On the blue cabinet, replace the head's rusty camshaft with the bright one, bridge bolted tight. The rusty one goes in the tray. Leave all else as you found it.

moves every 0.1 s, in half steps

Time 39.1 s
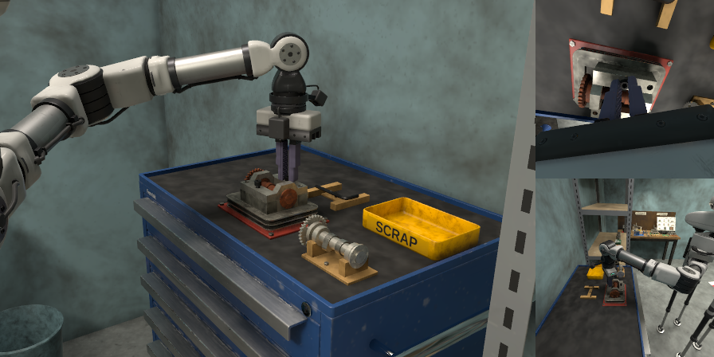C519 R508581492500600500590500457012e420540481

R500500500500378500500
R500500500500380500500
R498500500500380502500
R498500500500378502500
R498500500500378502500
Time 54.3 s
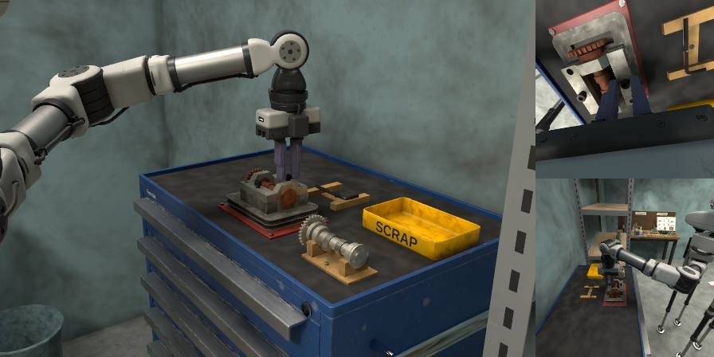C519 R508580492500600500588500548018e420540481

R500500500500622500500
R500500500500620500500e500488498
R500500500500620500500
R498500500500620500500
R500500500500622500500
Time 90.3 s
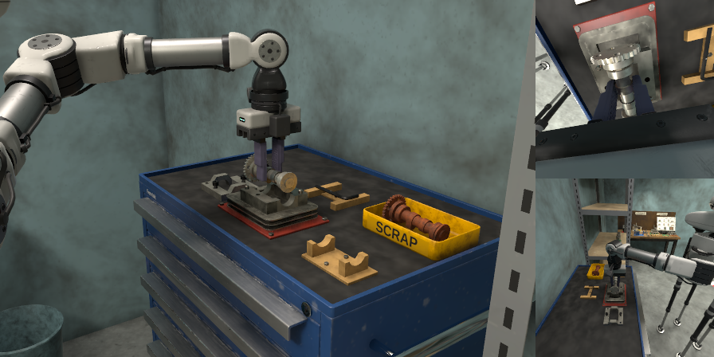C519 R500580490500600500584501555023e410527477

R500498500
R500502500
R500506500
R500508500
R500508500500500498500
R500508500
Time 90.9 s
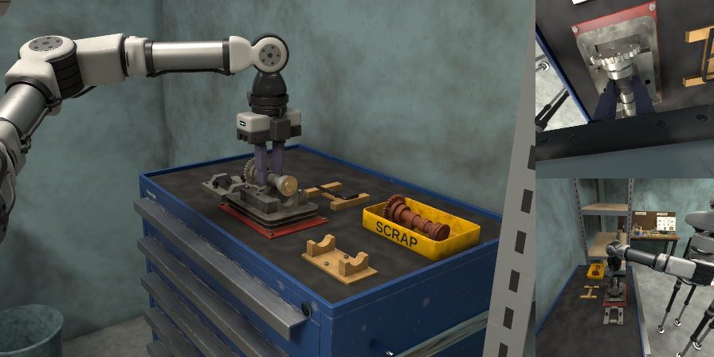C519 R500582490500600500584500555023e410528478

R500508500
R500510498
R500510498
R500508500
R500508500
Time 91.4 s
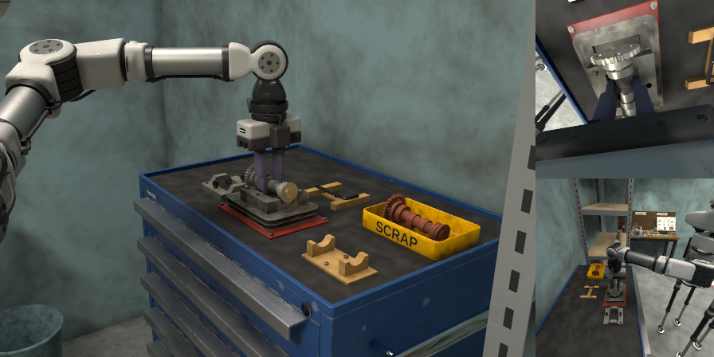C519 R500585490500600500583500555023e410529478

R500508500
R500508500
R500508500
R500508500
R500504500
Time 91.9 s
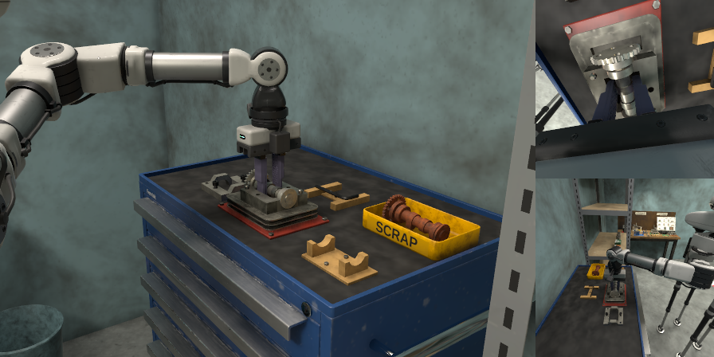C519 R500588490500600500583500555023e410530479

hold
hold
R500498500
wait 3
R500500500500500500510
R500500500500500500503
hold
hold
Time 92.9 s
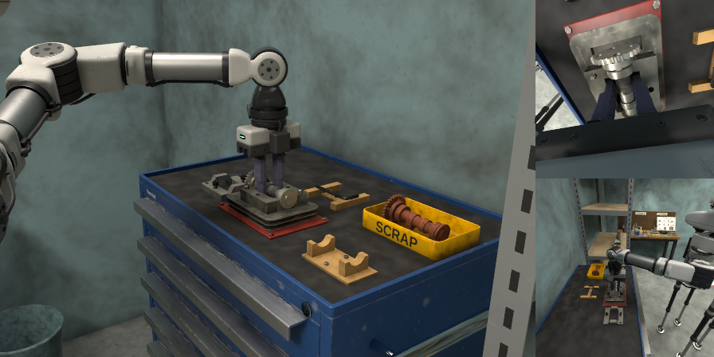C519 R500588490500600500583500555025e410530479

hold
hold
hold
R500488500
R500474500500500500540
R500456500500500500540
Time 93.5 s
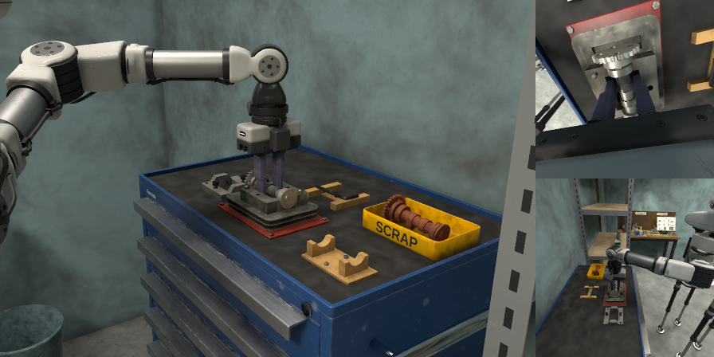C519 R500585490500600499583501555025e410530479

R497444505502500500540
R482452527502502500540
R465468554500500500540
R450484576500500498540
R442494586500500500540
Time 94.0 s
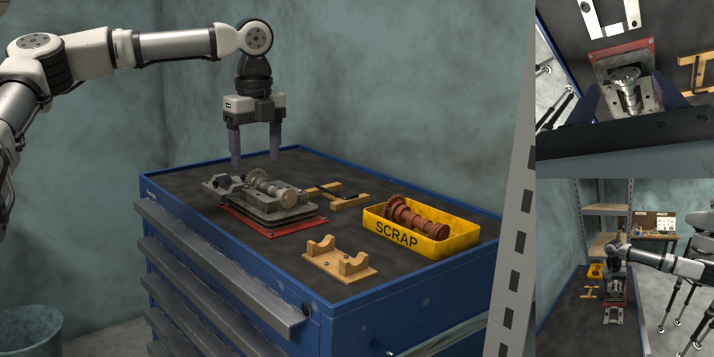C519 R491576502500600500584500555084e406527477

R439504590500500500528
R442512588
R453534572
R466554550
R483556525
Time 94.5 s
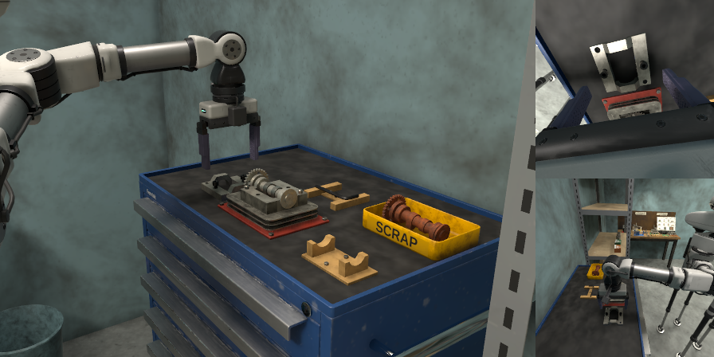C519 R479584521500600500584500555104e399533479

R494542509
R500522502
hold
hold
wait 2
R500510498
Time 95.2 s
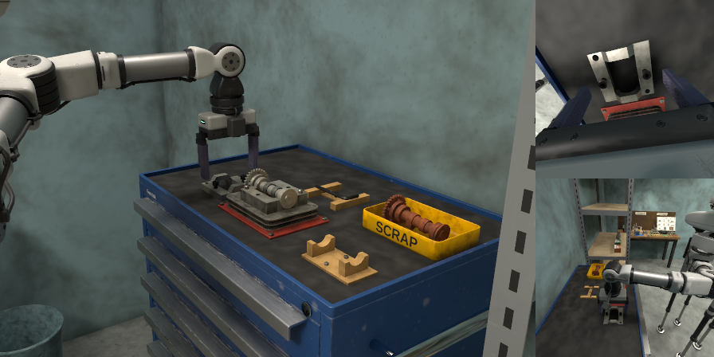C519 R479588521500600500584500555104e398535480

R500522498
R500532500
R500534500
R500532500
R500524500
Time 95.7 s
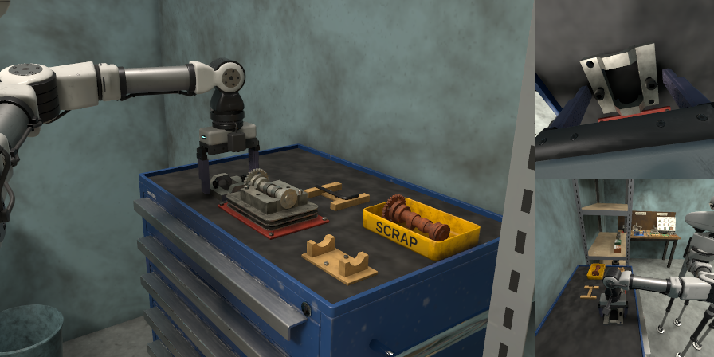C519 R479596521500600500584500555104e398539481

R500512500
R500504500
hold
R500500500500502500460
R500500500500502500460
R500500500500500500460
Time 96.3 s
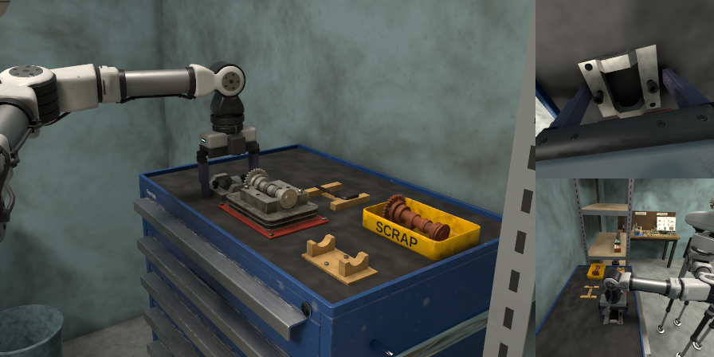C519 R479597521500600500584500554100e398540481

R500500500500500500460
R500500500500500500460
R500500500500500500490
R500500500500500500490
R500500500500500500490
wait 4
R500482500
R500462500
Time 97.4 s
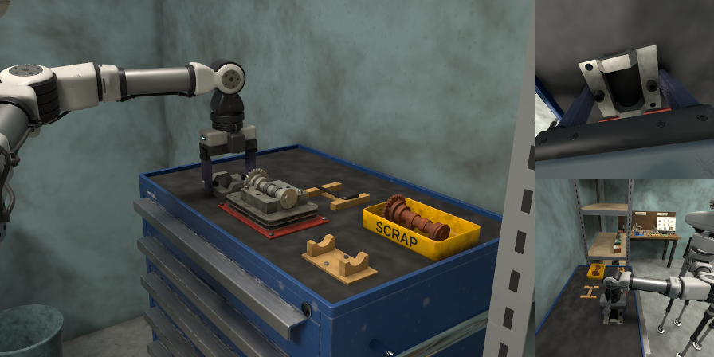C519 R479595521500600500584500554089e398539481

R502434498
R503414495
R517412475
R532426451
R546456432
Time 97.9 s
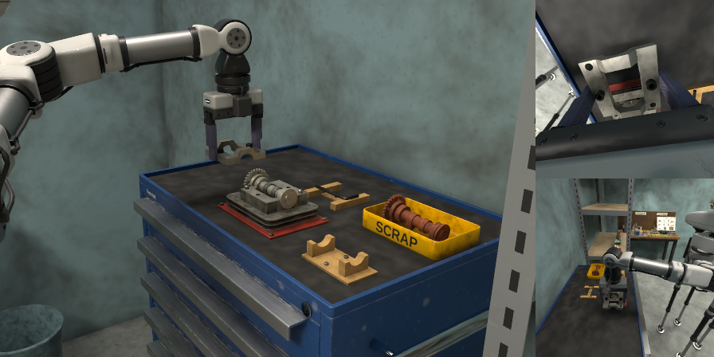C519 R484575514500600500584500554089e401530478

R555482419
R558498414
R558500412
R555502417
R549506428e532486494
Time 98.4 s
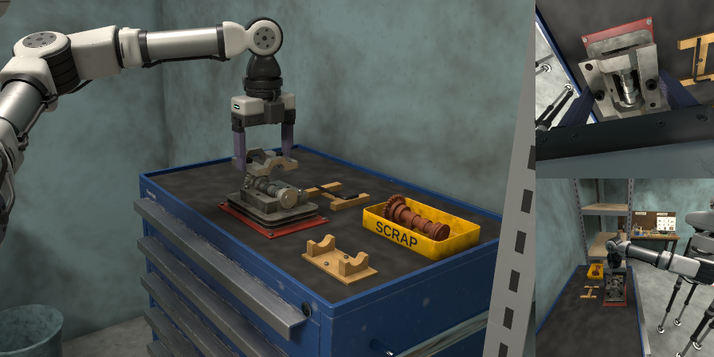C519 R499575492500600500584500554089e409526477

R530516453e521496498
R512522478e507508504
R503518495e502506502
Re500502500
R500498500500498500500
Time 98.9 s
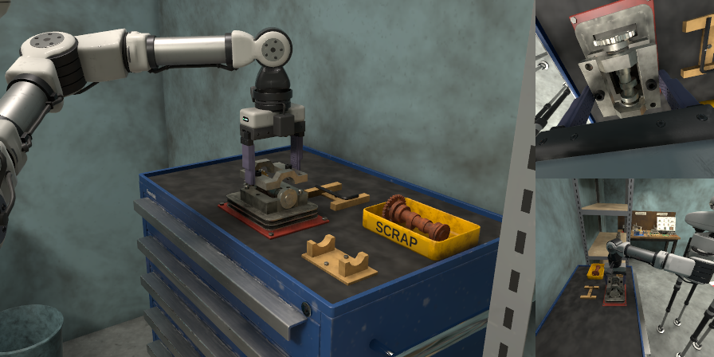C519 R501579487500600500584500555089e411526477

hold
hold
hold
R500502500
R500508500
R500510500
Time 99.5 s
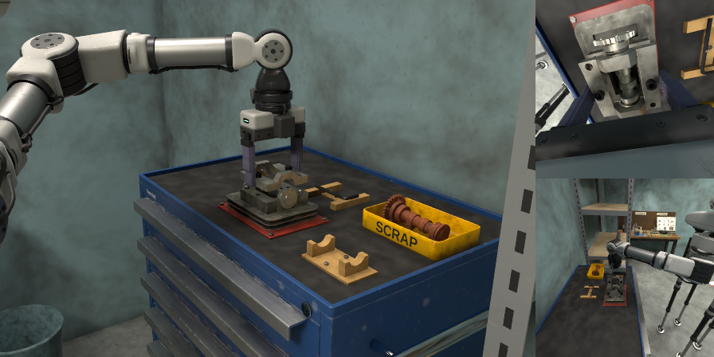C519 R501580487500600500583500555089e412527477

R500510500
R500508500
R500508500
R500510500
R500510500
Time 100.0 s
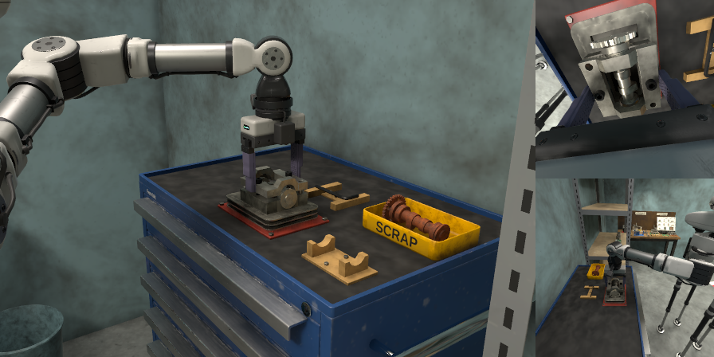C519 R502583487500600500583500555089e411528478

R498508500
R498508498
R500508500
R500508500
R500504500
hold
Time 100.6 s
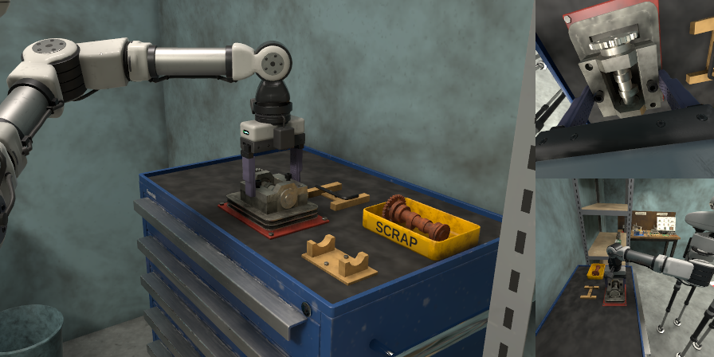C519 R501585487500600500583500555089e411529478

hold
R500500500
hold
hold
hold
R500498500
hold
hold
hold
R500500500500500500513
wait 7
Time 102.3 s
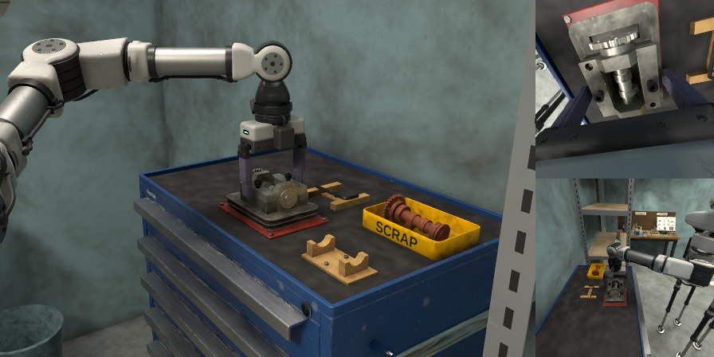C519 R501585487500600500583500555102e411529478

R500484500
R500468500500496498500
R500458498500476498500e500500500
R496460497500450500460
R495474497498422502460e499484494
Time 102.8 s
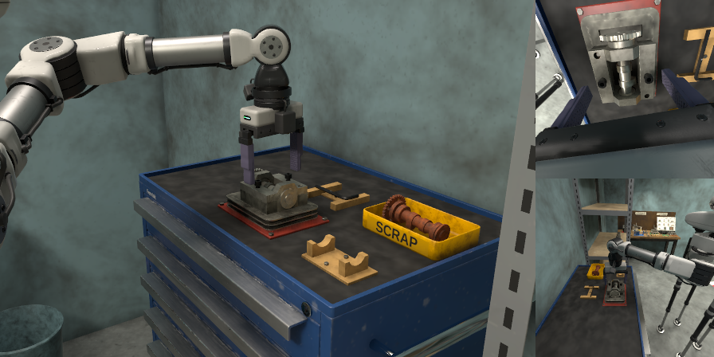C519 R501577487501600500572499570102e411527478

R493486496498400502460e496498499
R493494496498388500500e494502501
R493498496500386500460e492502500
R493498495500386502460e494500501
R493500495500386500460e494498501
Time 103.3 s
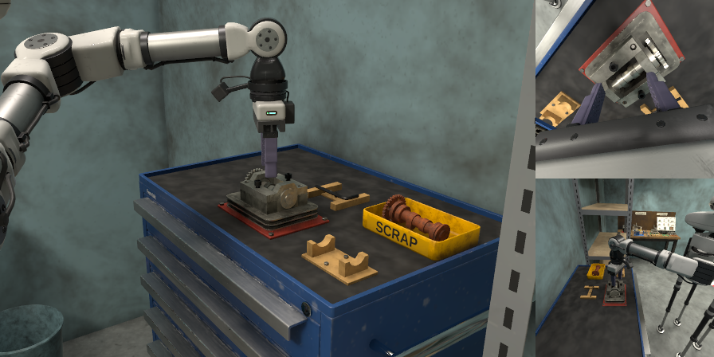C519 R499575486500600500480500598055e409527477

R493500495500386500467e491504502
R493500496498386500500e492496498
R493500495498386500500e494500499
R493500495500384502500e494500499
R493500495500384502500e494502501
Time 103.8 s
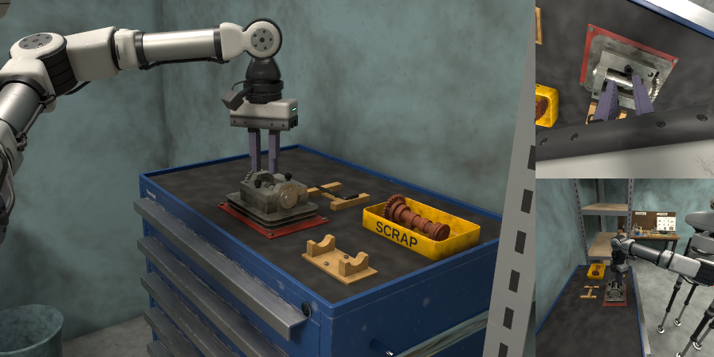C519 R497575484500600500405500530022e407526477

R493500496500386500500e494500501
R493502496500386500500e492496498
R493502495498386500500e494504501
R493504495498388500500e494498499
R493506496500392500500e493484495
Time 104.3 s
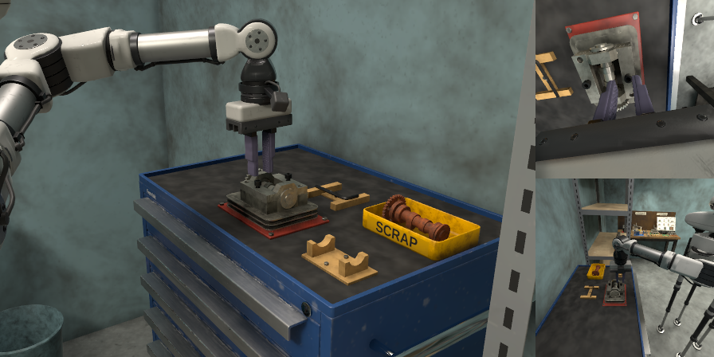C519 R495576483500600500427500432022e405526477

R495508497500406502500
R497512495498426500500
R498518498500456500500
R498522500500480500478
R500516500
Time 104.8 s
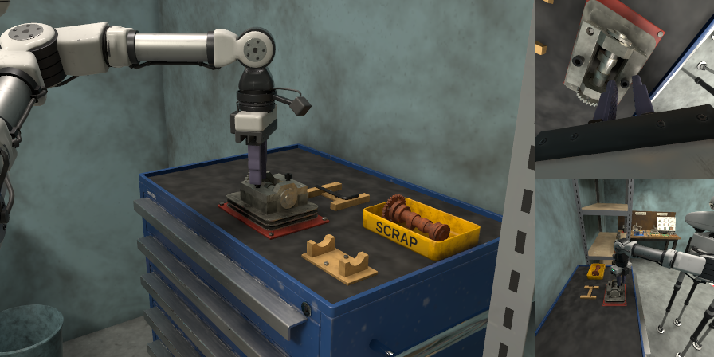C519 R494579482500600500475500403022e404523476

hold
R500502500500500500500
hold
R500500500
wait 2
R500500500500550500500
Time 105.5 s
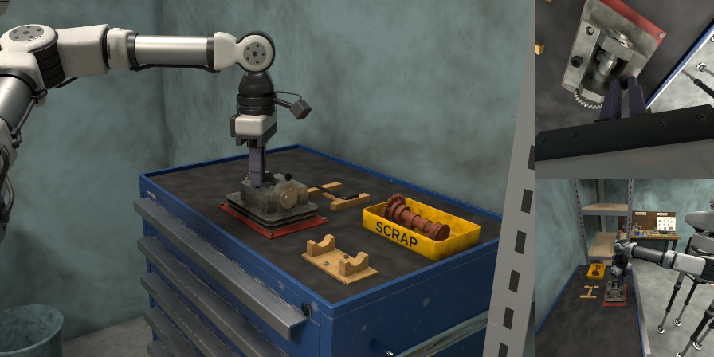C519 R494580482500600500476500403011e404523476

R500500500500600500500
R500500500500620500500
R500500500500620500500
R500500500500620498500e502538513
R500500500500620498500
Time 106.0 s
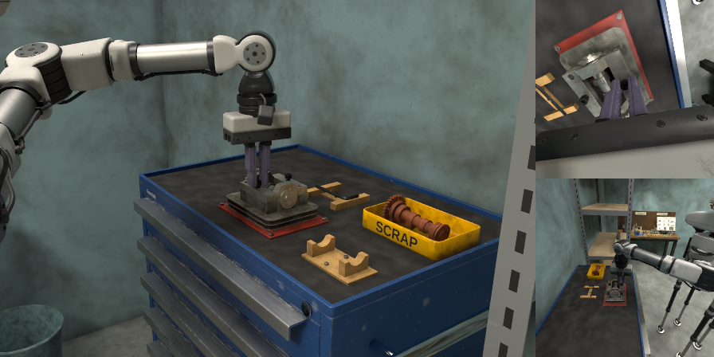C519 R494580482500600500404500471011e404532479

R500500500500620498500
R500500500500622498500
R500500500500622498500
R502502500500620498500
R502500500500620498500e500502500
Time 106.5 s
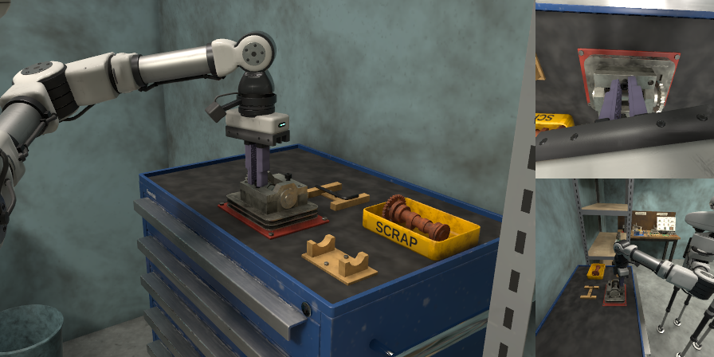C519 R494580482500600500424500565011e405539481

R502502500500622498500
R502502500500622498500
R502500500500622498500e498496500
R502502500500620498500e496488497
R502502498500620498500
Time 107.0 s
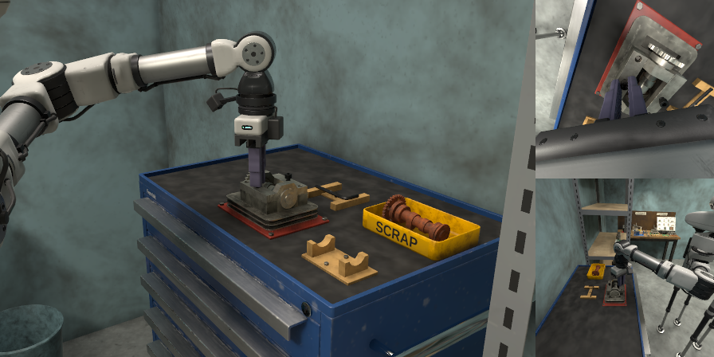C519 R494580482500600500537500593011e405538481

R502502498500622500500e500500500
R502502498500622500500e498490498
R502502498500620498500
R500502498500620498500e502502500
R500502498500622498500e498496500
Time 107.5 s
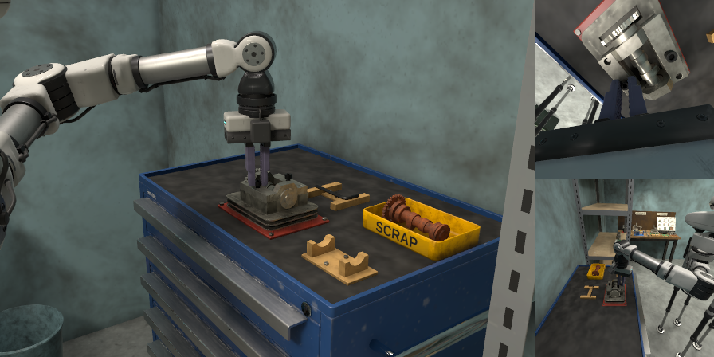C519 R494580483500600500600500507011e405539481

R500502498500622500500
R500502498500622500500e502502500
R500502498500622500510e498494498
R500502498500620500507
R500502498500604500500
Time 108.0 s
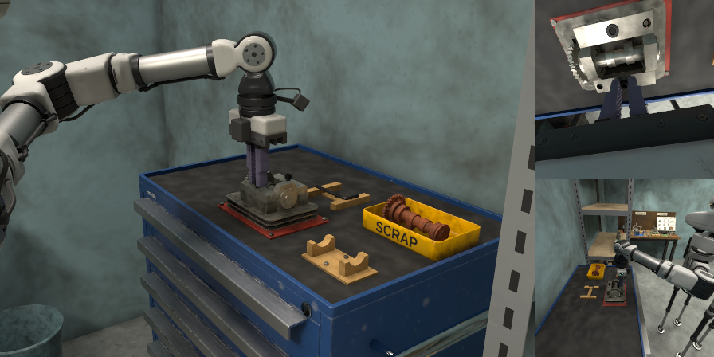C519 R494581482500600500550500413011e405539481

R500502498500522500500
R500500500500432500500
R500498500500388500500
R500500500500380500500
R500500500498378500500
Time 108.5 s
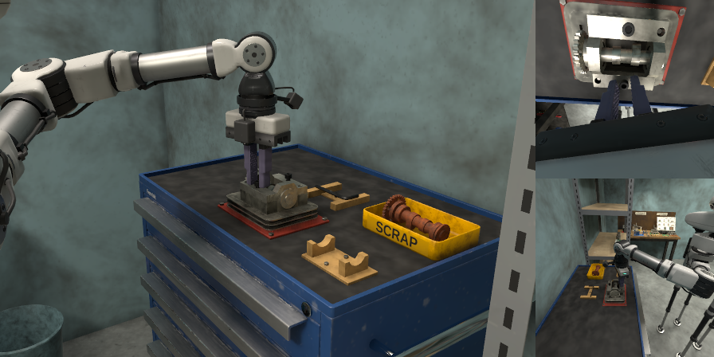C519 R495581482500600500584500446018e405536480

R498500500498378500500e494466491
R500500502500378500500
R500500502500378500500
R500500500498380500500e497482493
R500498500500380500500e498496498
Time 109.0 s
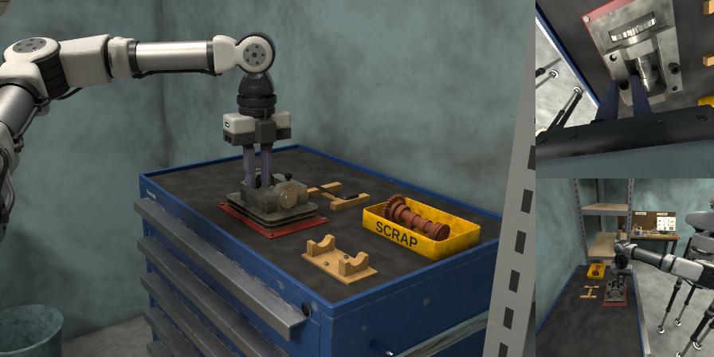C519 R494581482500600500585500553018e404528478

R500500500500380500500
R500500500500378500500e500504502
R500500500498378500500
R500502500498380500500e502508502
R500500500500380502500e500502500
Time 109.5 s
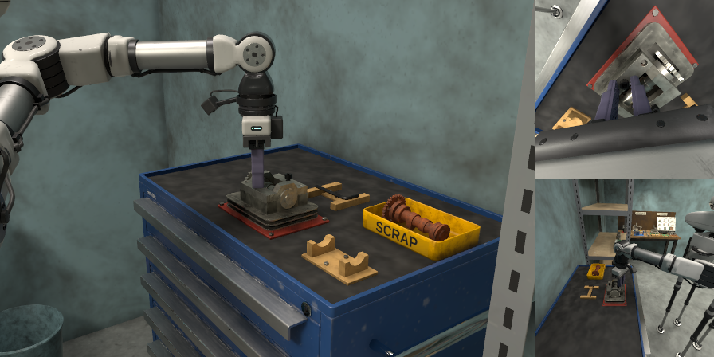C519 R494581482500600500489500599018e404528478

R500500498500380502500e500506502
R500498500500378500500e500504502
R500500500500378500500
R500500500500378500500e498498500
R500500500500380500500
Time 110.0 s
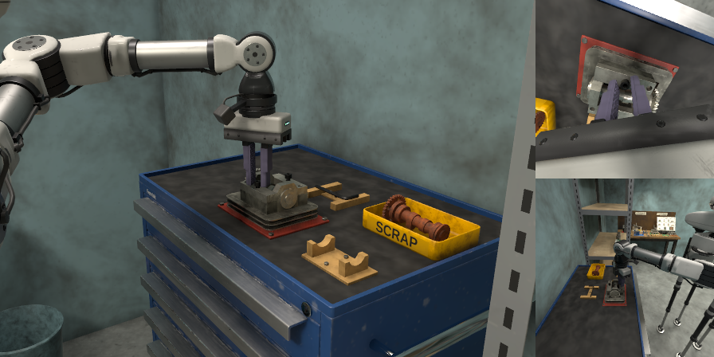C519 R494581482500600500406500533018e404528478

R500502500500380500500e500506502
R500500500500378500500e498506502
R500500500498378500500e500502500
R500498500498380502482e500500500
R500500500500380502500
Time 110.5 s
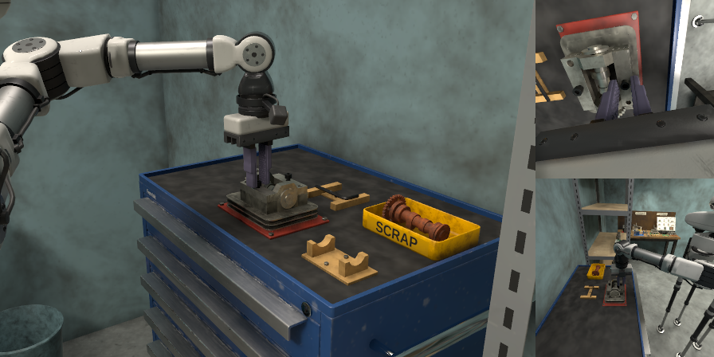C519 R494581482500600500422500438018e404528478

R500500500500396500500
R500500500500478500500e498500500
R500500500500568500500
R500500500500612500500
R500500500500620500500
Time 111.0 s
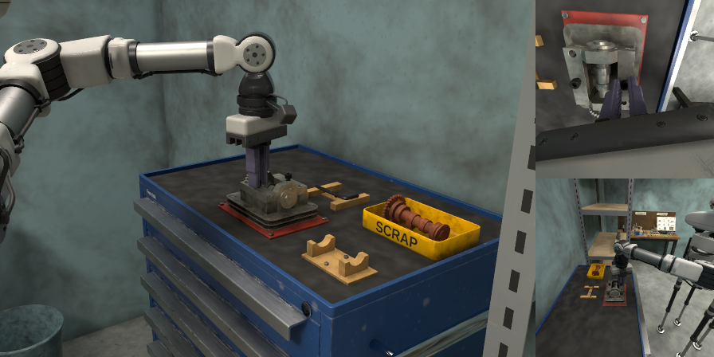C519 R494581482500600500427500432011e404530478

R500500500500622500500
R500500500500622498500
R500500500500622498500
R500500500500620498500e504534509
R500500500500620498500
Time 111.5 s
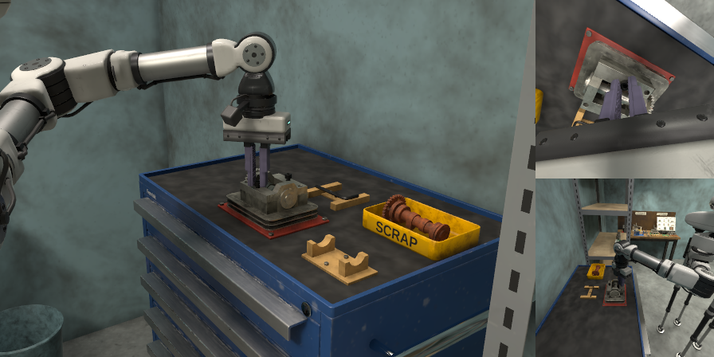C519 R494581482500600500407500537011e405538481

R502500500500622498500e502500500
R502500500500622498500
R502500500500620498500
R502500500500620500500e502502500
R502500500500622498500e498490498
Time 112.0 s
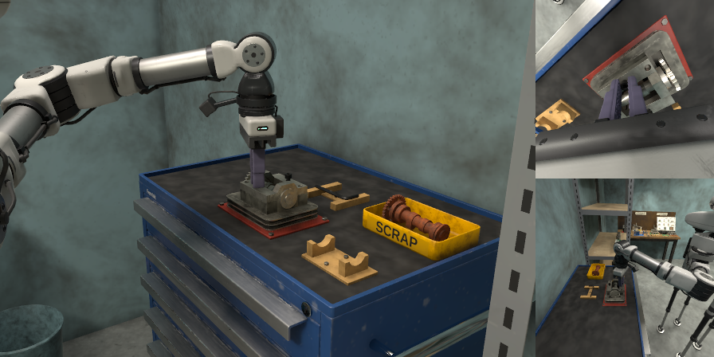C519 R494581482499600500493500600011e406539481

R502500500500622498500
R502500498500622500500e500508502
R502500498500620500500e498492498
R502500498500620498500
R502500498500622498500e502508502
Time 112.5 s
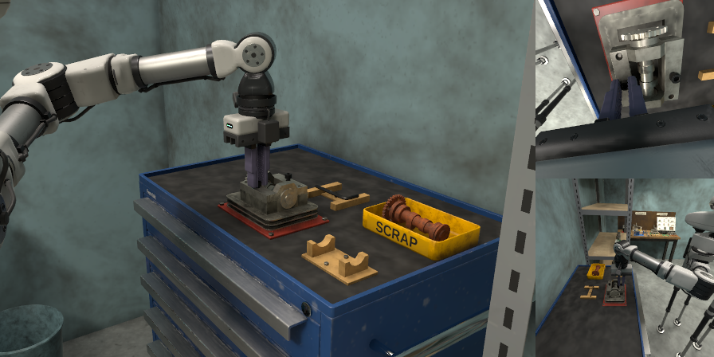C519 R494581483500600500587500550011e405539481

R500500498500622500500e500490498
R500500498500620500500
R500500498500620500500
R500500498500622500500e500492498
R500500498500622498500
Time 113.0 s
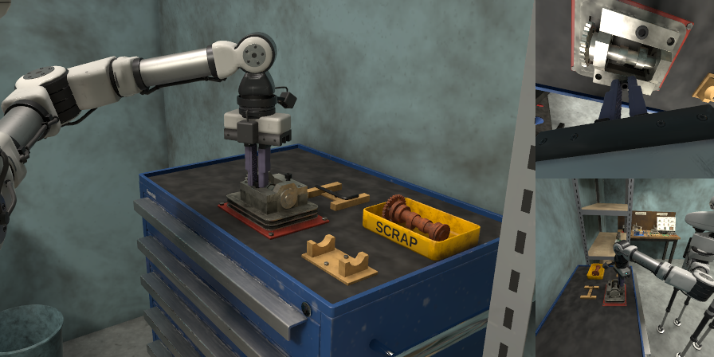C519 R494581483500600500582500443011e406539481

R500500498500622498500
R500500498500614500510
R500500498500570500507
R500500498500526500500
hold
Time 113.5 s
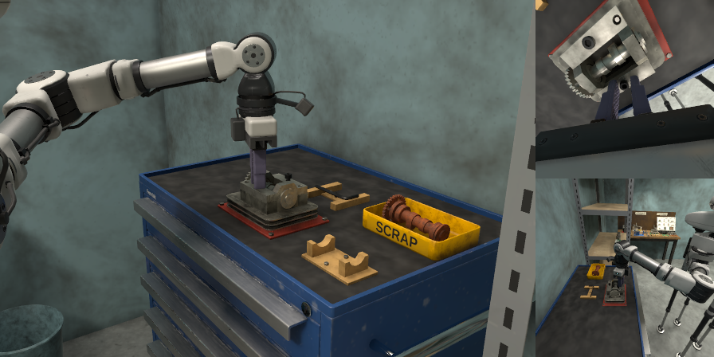C519 R494581482500600500520500402018e406542482

hold
hold
R500500502500450500500
R500500502498400500500e493476495
R498500500498382500500
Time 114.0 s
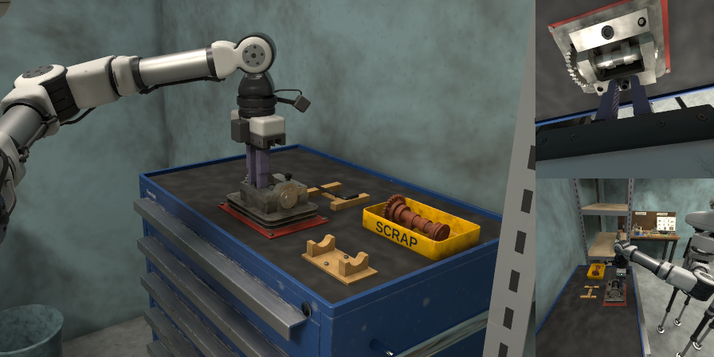C519 R494581482500600500562500421018e405540481

R498500500500380502500
R500500500500380502500
R502500500500380500500
R500500500500380500500
R498500500500380500500
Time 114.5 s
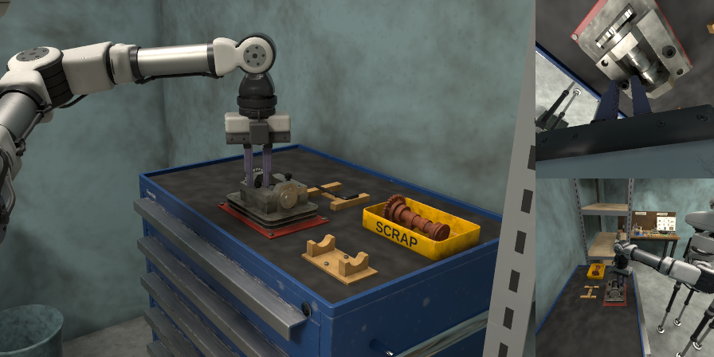C519 R494581482500600500598500520018e405532479

R500500500500380500500
R500500500498380500500e499488496
R500498500500380500500e498494498
R500500500500382500500e498494498
R500500500500382500500e500504502
